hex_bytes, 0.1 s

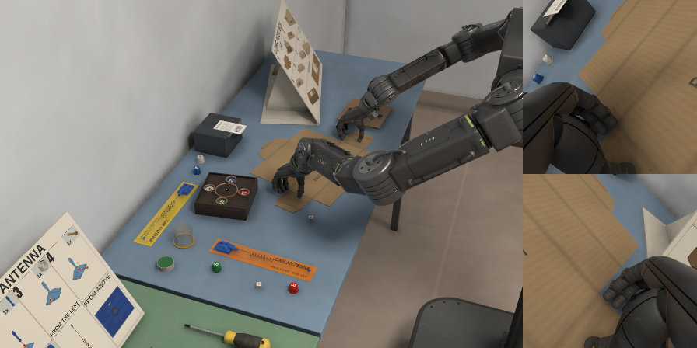R 252 1126 1700, 6 100 -3, -89 6 44, 40, tips 13 13 104, 17 66 105, 4 66 105, -10 66 102, -23 68 92. L 58 1126 1436, 4 100 -5, 69 -6 -73, 40, tips 13 -13 105, 18 -66 106, 4 -66 105, -10 -66 102, -23 -68 92. Base. Camera 1920, -1 60 80, 100 3 0

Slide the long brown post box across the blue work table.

7D579A8028008008007F180080080080080080080080080080080080080080080084C86680E8008008007F8800800800800800800800800800800800800800800800800800800
